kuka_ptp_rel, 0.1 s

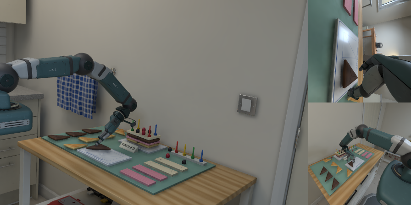R joints 3 74 57 100 129, 531 -11 63, -34 49 -80, -82 -57 1, 42, tips 15 8 125, 15 86 126, 6 44 74. Torso joints 721. Base. Camera -445 -1171 572, 75 64 -19, 66 -74 10

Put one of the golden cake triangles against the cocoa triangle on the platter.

PTP_REL {A1 -0.20, A2 -0.74, A3 0.55, A4 -0.73, A5 -0.55}
